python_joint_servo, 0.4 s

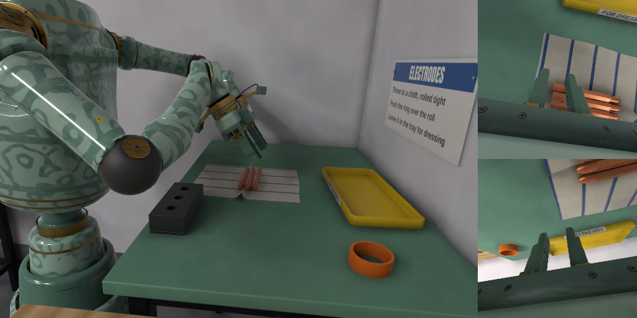R joints 57 21 -57 114 76 -137 -59, 517 -98 972, 56 -7 -83, 14 99 1, 26. L joints 87 35 -94 109 69 -86 -80, 554 112 950, 58 -7 -81, -13 -99 -1, 26. Torso joints 329. Base. Camera 457 -791 1184, 3 95 -30, 100 -2 3
right.servo_j([1.001, 0.365, -0.995, 1.990, 1.320, -2.398, -1.033])
right.gripper.move(0.026)
left.servo_j([1.512, 0.608, -1.632, 1.908, 1.207, -1.506, -1.399])
left.gripper.move(0.026)
torso.move(0.329)
base.move(0.000, 0.000, 0.000)

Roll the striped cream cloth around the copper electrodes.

right.servo_j([1.001, 0.253, -1.067, 1.860, 1.180, -2.297, -1.070])
left.servo_j([1.511, 0.606, -1.633, 1.908, 1.205, -1.506, -1.396])
